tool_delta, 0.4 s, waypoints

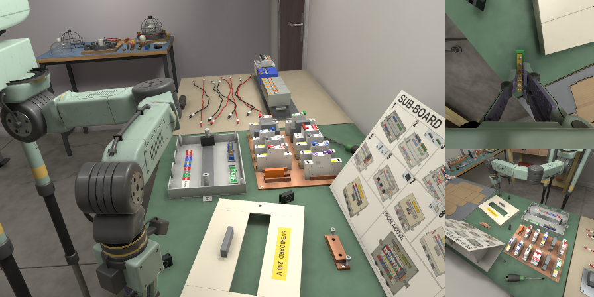R -162 495 382, 0 100 0, 87 0 -49, 8. Base. Camera 527, -3 47 88, 100 6 0

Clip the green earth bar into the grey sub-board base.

R541492473500500494492
